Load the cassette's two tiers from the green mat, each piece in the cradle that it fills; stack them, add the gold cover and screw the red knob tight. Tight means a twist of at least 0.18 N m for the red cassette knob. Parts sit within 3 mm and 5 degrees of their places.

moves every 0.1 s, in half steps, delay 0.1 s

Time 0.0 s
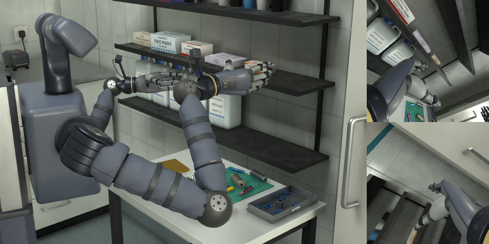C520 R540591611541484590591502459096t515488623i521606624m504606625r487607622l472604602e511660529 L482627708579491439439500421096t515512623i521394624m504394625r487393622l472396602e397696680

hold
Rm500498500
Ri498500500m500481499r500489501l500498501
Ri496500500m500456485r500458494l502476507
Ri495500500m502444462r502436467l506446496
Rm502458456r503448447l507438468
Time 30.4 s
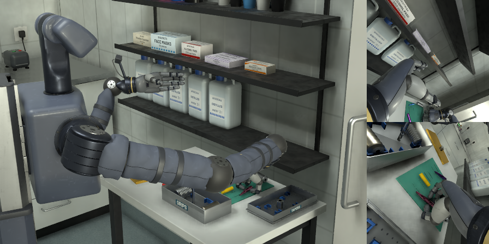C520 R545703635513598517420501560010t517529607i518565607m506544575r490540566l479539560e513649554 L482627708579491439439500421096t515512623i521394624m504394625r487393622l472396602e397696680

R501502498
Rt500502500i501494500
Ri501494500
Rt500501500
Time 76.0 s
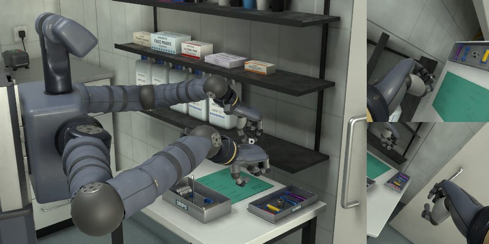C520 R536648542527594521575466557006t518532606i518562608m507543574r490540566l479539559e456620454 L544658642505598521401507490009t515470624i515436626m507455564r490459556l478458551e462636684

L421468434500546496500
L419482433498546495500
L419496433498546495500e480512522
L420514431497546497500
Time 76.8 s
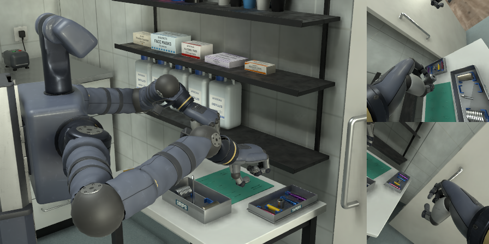C520 R536648542527594521575466557006t518532606i518562608m507543574r490540566l479539559e457620454 L510657612526596508419517557009t515470624i515436626m507455563r490457556l478458551e452646694

L462590467496534498500
L474594479496528498500
L487592490496522498500
L493582497496514498500e461536510
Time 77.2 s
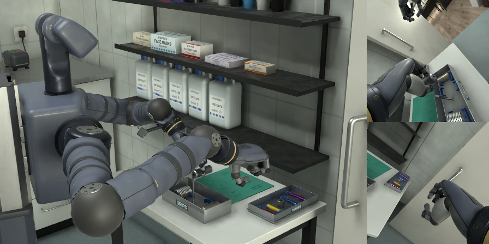C520 R536648542527594521575466557006t518532606i518562608m507543574r490540566l479539559e457620454 L504674606528596500433519572009t515470624i515436626m507455563r490457556l478458551e445656695

L498568499498506499500
L500554500
L500544500
L500530500
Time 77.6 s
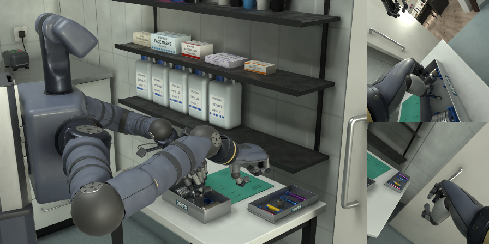C520 R536648542527594521575466557006t518532606i518562608m507543574r490540566l479539559e457620454 L503689606529596497438521576009t515470624i515436626m507455563r490457556l478458551e439663696

hold
hold
hold
hold
L498502499504502495500
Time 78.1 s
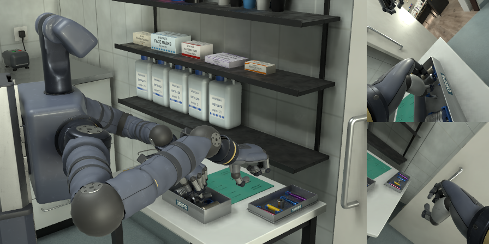C520 R536648542527594521575466557006t518532606i518562608m507543574r490540566l479539559e457620454 L503693606529596497438521576009t515470624i515436626m507455563r490457556l478458551e438665696

L496506500508504490500
L496510500506502491500
L497508501
L498508499
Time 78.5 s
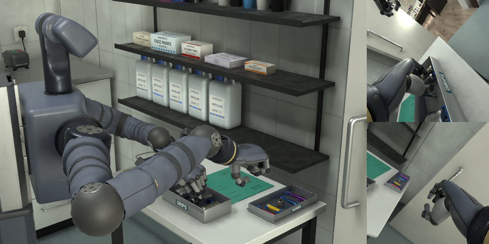C520 R536648542527594521575466557006t518532606i518562608m507543574r490540566l479539559e457620454 L502694606533594500440521578009t515470624i515436626m507455563r490457556l478458551e437666696

L498510499
L500510500
L500508500
L500508500
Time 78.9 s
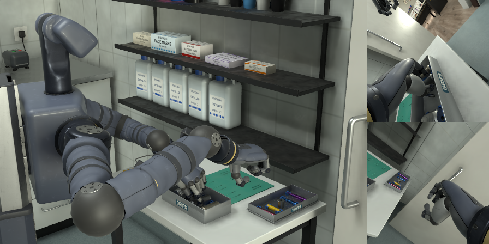C520 R536648542527594521575466557006t518532606i518562608m507543574r490540566l479539559e457620454 L502697606533594500440521577009t515470624i515436626m507455563r490457556l478458551e436667696

L500508500
hold
hold
Lt501493498i501507498
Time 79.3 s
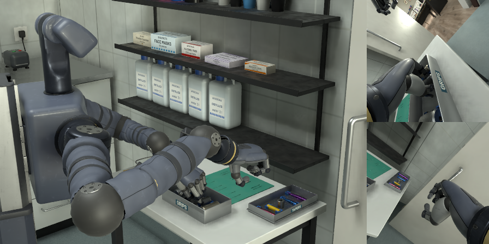C520 R536648542527594521575466557006t518532606i518562608m507543574r490540566l479539559e457620454 L502698606534594500440521578009t515470624i515436626m507455563r490457556l478458551e436667695

Lt501500500i500501500
L500502500t500502500i500499500
Lt500503500i500498500
Lt500504500i500497500
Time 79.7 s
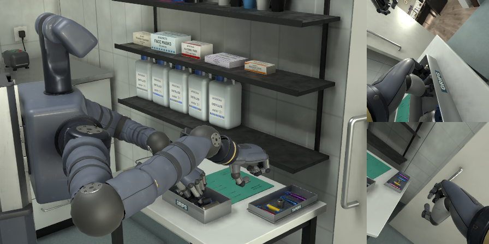C520 R536648542527594521575466557006t518532606i518562608m507543574r490540566l479539559e457620454 L502698606534594500440521578011t515471624i515434626m507455563r490457556l478458551e436667695

hold
hold
Lt500504501
L499494502t501504501
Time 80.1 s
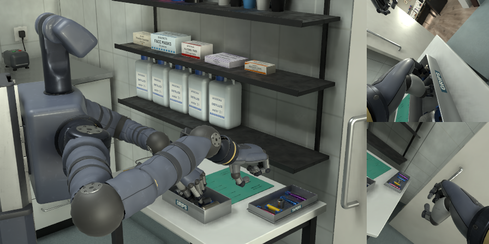C520 R536648542527594521575466557006t518532606i518562608m507543574r490540566l479539559e457620454 L502698606534594500440521578013t515472624i515431626m507455563r490457556l478458551e436667695

L499480502t501505501
L502462501t500502500m500500502r500501501l500501501
L501448498t500499500i500501500m500501506r500501502l500500503
L500438500r500502506l500501503
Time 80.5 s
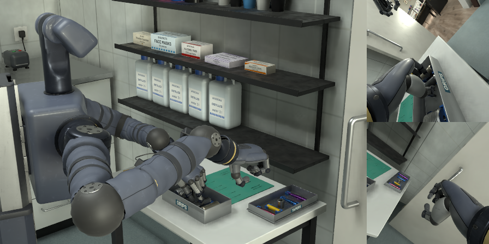C520 R536648542527594521575466557006t518532606i518562608m507543574r490540566l479539559e457620454 L502692606534594500440521577018t515476625i515431626m507455564r490458556l478459551e438664696

L502428501r500501504l501502506
L504426500m500500502r500503504
L509432499499498502500m500500502r500502503l500500503
L511440500499496502500r500501503l500500502
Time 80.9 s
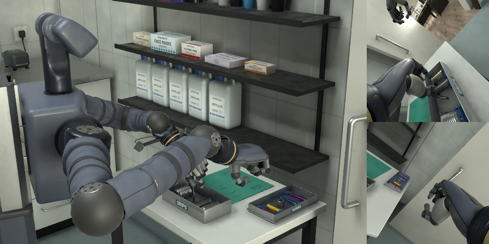C520 R536648542527594521575466557006t518532606i518562608m507543574r490540566l479539559e457620454 L503677606534594500440521577015t515474625i515432626m507457569r490460562l479461557e444657696

L511450500m500500502r500500502
L509464499502498501500m500500502r500500502
Lr500499502l501500501
L502496501m499500502
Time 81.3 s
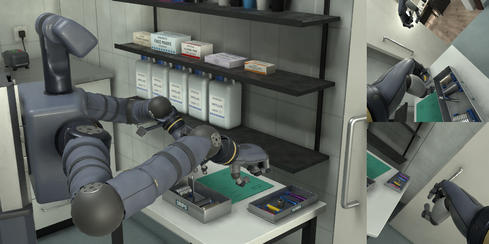C520 R536648542527594521575466557006t518532606i518562608m507543574r490540566l479539559e457620454 L505669606533595501439520576015t515474625i515432626m507457571r490461564l478461559e447652695

Lm499500502
Lm500500502
Lt500501500i500498500m500500502
Lt499509501i500489501m500499512
Lt499522501i503477501m498490532
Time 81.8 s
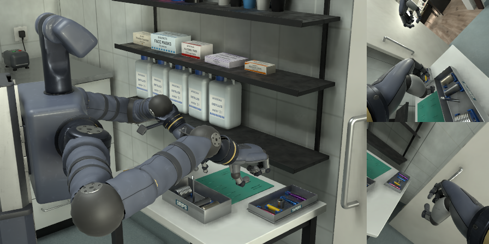C520 R536648542527594521575466557006t518532606i518562608m507543574r490540566l479539559e457620454 L505668606533595501438520576018t515476625i515429626m506457576r490460566l479461560e448652695

Lt500529500i506469499m498463547
Lt501528498i507474498m499446539
Lt501519497i506484497m501452519
Lm502469503
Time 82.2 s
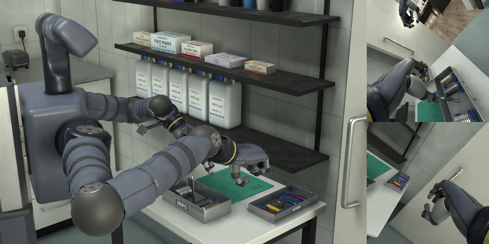C520 R536648542527594521575466557006t518532606i518562608m507543574r490540566l479539559e457620454 L505668606533595501438520576085t515506625i521397625m504416625r490460566l479461560e448652695

Lm502485500
Lm501493500
L514502502499496502500t500492501i500509501m500512500e505494498
L540508503498488504500t500489501i500512501m500512499e515494489
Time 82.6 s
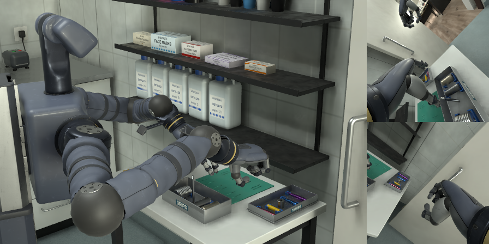C520 R536648542527594521575466557006t518532606i518562608m507543574r490540566l479539559e457620454 L505668606532595501438520576096t515512623i524394624m506394626r490460566l479461560e448652695

L566514503498480506500t500486501i500513501m500511500
L585520504496476505500t500488500i500511500m500512500
L595522506496474505500t500488500i500512500m500512500
L597524507495472507500t500487500i500511500m500512500
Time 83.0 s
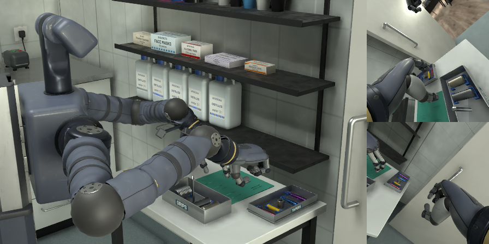C520 R536648542527594521575466557006t518532606i518562608m507543574r490540566l479539559e457620454 L523672607527596504425519563065t515494624i523413626m506414625r490460566l479461560e454652688

L600524508495472507500t500487500i500511500m500512500
L600524508495472507500t500489500i500512500m500512500
L600524508496472505500t500491500i500510500m500505500
L597526507494472504500t500498500i500506500m500505500
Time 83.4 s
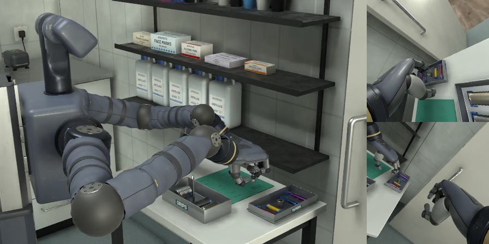C520 R536648542527594521575466557006t518532606i518562608m507543574r490540566l479539559e457620454 L544678609520598506413515546038t515480624i523427626m506427625r490460566l479461560e462652677

L590526506495474502500t500498500m500502500
L579524506495476502500i500502500m500502500
L565524505495480502500t500494499i500504499m500503499r500500499l500500499e524488451
L550526503497484501500t500498500i500501500m500501500r500500501l500501500e519482463
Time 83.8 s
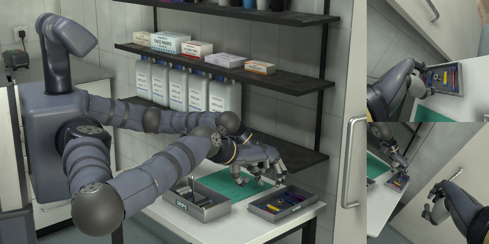C520 R536648542527594521575466557006t518532606i518562608m507543574r490540566l479539559e457620454 L560683610516599505406514531034t515479624i523430626m506429625r490460566l479461560e467652667

L533520503498488499500i500499500e512488475
L514508502m500499500r500500501
L504502502
hold
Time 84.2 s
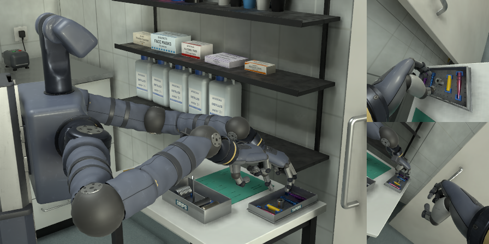C520 R536648542527594521575466557006t518532606i518562608m507543574r490540566l479539559e457620454 L565686610515599505404514524032t515477624i523430625m506430625r490460566l479461560e470649661

hold
L503512493e504494495
L506528485e506490490
L504536484e506490490
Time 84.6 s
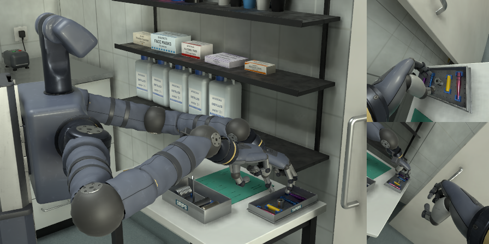C520 R536648542527594521575466557006t518532606i518562608m507543574r490540566l479539559e457620454 L566689608515599505404514524032t515477624i523430625m506430625r490460566l479461560e470648660

L502538490e502496494
L502534496e502498496
L500528500e501500498
L500516500
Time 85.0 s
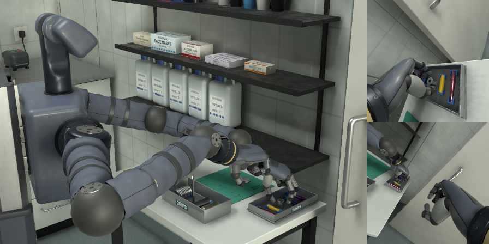C520 R536648542527594521575466557006t518532606i518562608m507543574r490540566l479539559e457620454 L567697607516599505404514524032t515477624i523430625m506430625r490460566l479461560e471648659

hold
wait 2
Lt500495500i500505500m500504500
L499500502
Lt500495500i500505500m500504500
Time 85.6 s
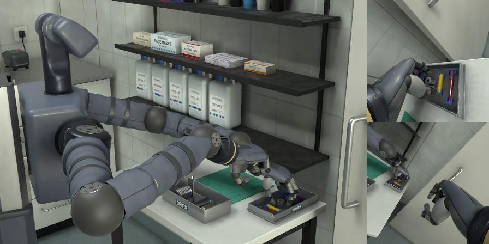C520 R536648542527594521575466557006t518532606i518562608m507543574r490540566l479539559e457620454 L567697607516599505404514524031t515476624i523431625m506430625r490460566l479461560e471648658

Lt500495500i500506500m500504500
Lt500496500i500505500m500504500
Lt500496500i500506500m500504500
Lt500501500m500504501
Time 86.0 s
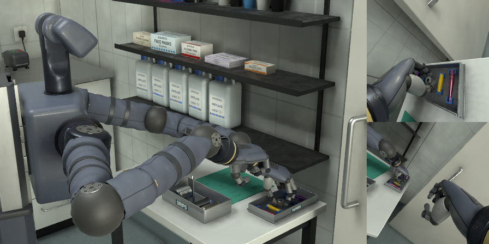C520 R536648542527594521575466557006t518532606i518562608m507543574r490540566l479539559e457620454 L567697607516599505404514524019t515471625i524438626m506436625r490460566l479461560e471648659

Li500501499m500504500
Li500500499m500505500
hold
Lt500490498i499506499m500504498r500500499l500499499
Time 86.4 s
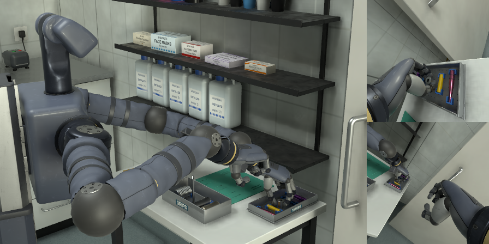C520 R537648542527594521575466557006t518532606i518562608m507543574r490540566l479539559e457620454 L567697607516599505404514524017t515472625i524439625m506440626r490460566l479461560e471648659

Lt501483495i499510497m500506496r500500497l501500497
Lt502479494i498511497m500508496
Lt502484495i498509497m500507496r500500497l501500497
L499492497506500496500m499507497r500500497l501500497
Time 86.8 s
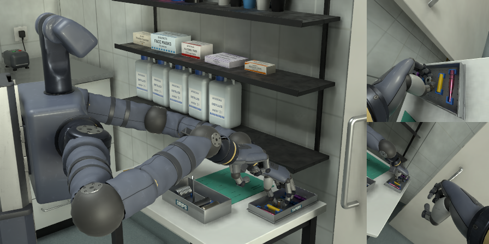C520 R536648542527594521575466557006t518532606i518562608m507543574r490540566l479539559e457620454 L567698607516599505404514524013t515469624i524440625m506441625r490460564l479461557e471648659

L499482497517500494500t502486496r500500497
L493464497520506493500t502484495r500500497l500500498
L484446498510516496500t502482494i498511496m500508496r500500497l500500498
L468434504503528499500t502480493i498512496m500509496
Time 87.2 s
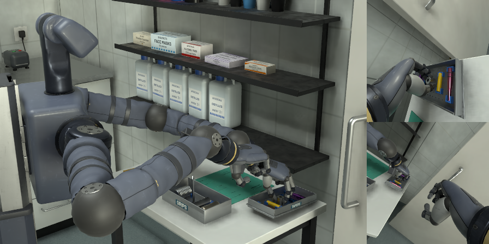C520 R537648542527594521575466557006t518532606i518562608m507543574r490540566l479539559e457620454 L566693607520597514405515529014t516469624i524440626m505441625r491460560l479461554e471646658

L451430508500538500500t501479493r500499498l500499498e482468572
L437432511500546500500e474470580
L429436510500550500500r499499498e468472580
L423440510497552501500e466476573
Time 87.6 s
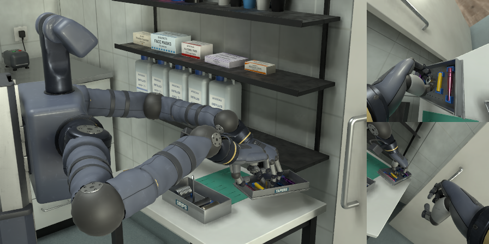C520 R537648542527594521575466557006t518532606i518562608m507543574r490540566l479539559e457620454 L555680609523597509418514555013t515469624i524440626m506441625r491460558l479460552e468640672

L421442509497552501500r499499499l500499499e465478566
L420450511499552502500
L418454510499552502500
L418458512499552502500i498513495r500498499l500499500
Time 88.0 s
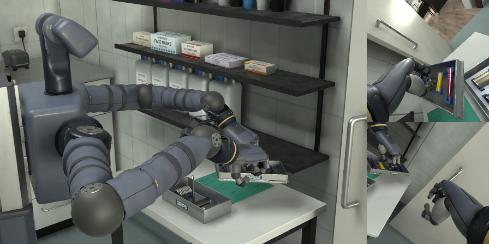C520 R537648542527594521575466557006t518532606i518562608m507543574r490540566l479539559e457620454 L536668611524597498448514584013t515469624i524440626m506441625r490459557l478459551e459635689

L418462512499552502500
L416466511500552500500
L416472509498552499500
L416484509499552502500
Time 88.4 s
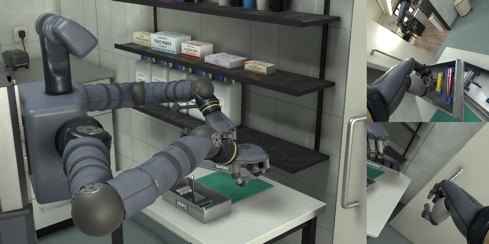C520 R537648542527594521575466557006t518532606i518562608m507543574r490540566l479539559e457620454 L520662613523597491478514597013t515469624i525441625m506441625r490457556l478458551e454636695

L416496511498550504500e477512519
L425510510499546502500e479516515
L441528508499540502500e484524508
L462540504499532502500e491526501
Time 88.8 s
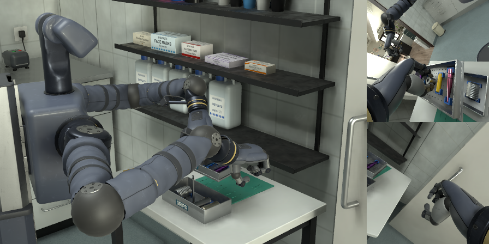C520 R536648542527594521575466557006t518532606i518562608m507543574r490540566l479539559e457620454 L504663615518597484513514598013t515469624i525441625m506441625r490457556l478458551e448639699

L480540503499522502500e494524498
L491528501499514502500e500516496
hold
L498500499
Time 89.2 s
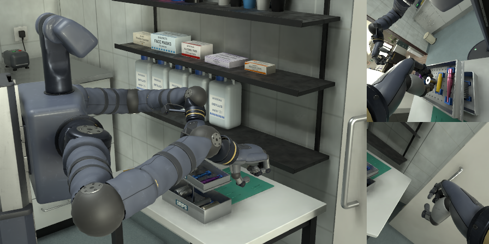C520 R537648542527594521575466557006t518532606i518562608m507543574r490540566l479539559e457620454 L500671615514597481527514595013t515469624i525441625m506441625r490457556l478458551e447644699

hold
hold
L500500500495498496500
L499502502490498492500
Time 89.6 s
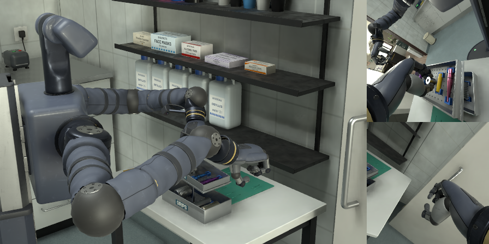C520 R537648542527594521575466557006t518532606i518562608m507543574r490540566l479539559e457620454 L500671615515597480527515595013t515469624i525441625m506441625r490457556l478458551e447645699

L497504503489498489500t503479493
L497504503490496492500
L497506501493498495500
L500508500
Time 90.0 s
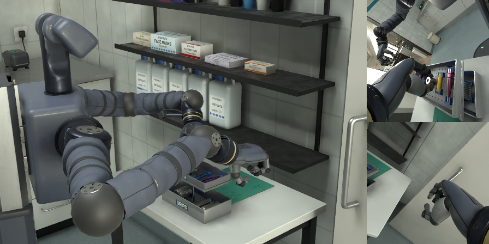C520 R536648542527594521575466557006t518532606i518562608m507543574r490540566l479539559e457620454 L500672615521594475526520595013t515469624i525441625m506441625r490457556l478458551e443648701

L500510500
L500510500
L500510500
L498510499
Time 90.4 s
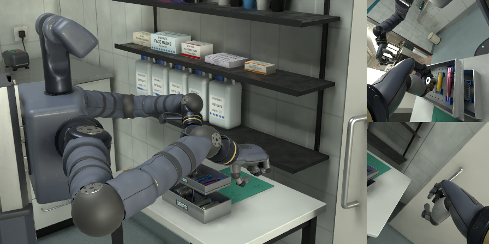C520 R537648542527594521575466557006t518532606i518562608m507543574r490540566l479539559e457620454 L500674615521594474526520594013t515469624i525441625m506441625r490457556l478458551e442649701

L497510501
L499508502
L500504500
hold
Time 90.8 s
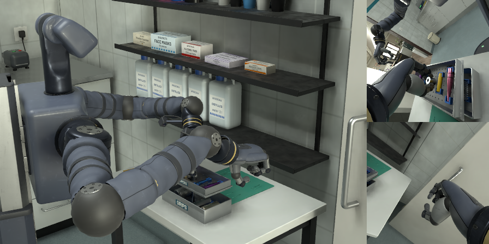C520 R536648542527594521575466557006t518532606i518562608m507543574r490540566l479539559e457620454 L500677615521594474526520594013t515469624i525441625m506441625r490457556l478458551e442651701

hold
hold
L497510501501502498500
L497524501501504498500
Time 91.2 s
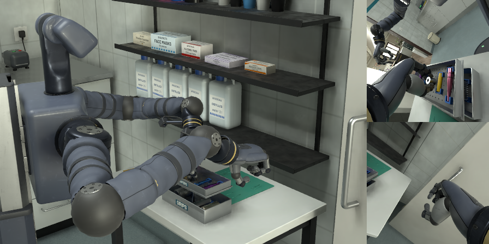C520 R536648542527594521575466557006t518532606i518562608m507543574r490540566l479539559e457620454 L500678615521594474527520594013t515469624i525441625m506441625r490457556l478458551e442651701

L500532500
L500528500500504500500
L498516499
hold
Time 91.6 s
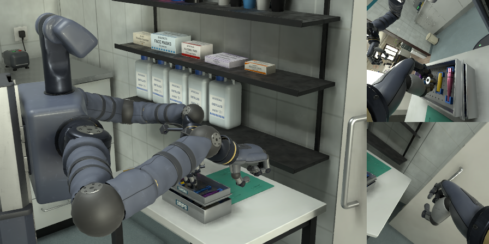C520 R537648542527594521575466557006t518532606i518562608m507543574r490540566l479539559e457620454 L500684615520594474529519594013t515469624i525441625m506441625r490457556l478458551e441654700

Li497514495m500508496
hold
hold
hold
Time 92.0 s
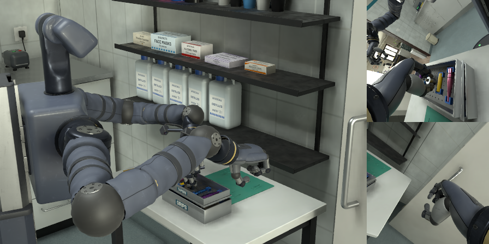C520 R537648542527594521575466557006t518532606i518562608m507543574r490540566l479539559e457620454 L500684615521594474529519594013t515469624i525441626m506441625r490457556l478458551e441654700

L500498500
L500500500502498501500
L499504502
L499508502
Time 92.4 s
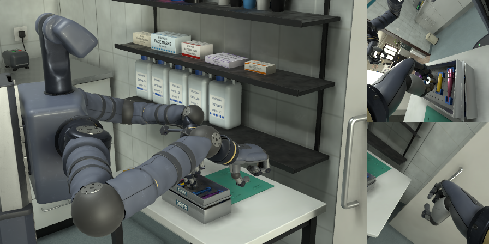C520 R536648542527594521575466557006t518532606i518562608m507543574r490540566l479539559e457620454 L500685615520595475528519594013t515469624i525441626m506441625r490457556l478458551e441654700

L500510500
L500510500
hold
hold
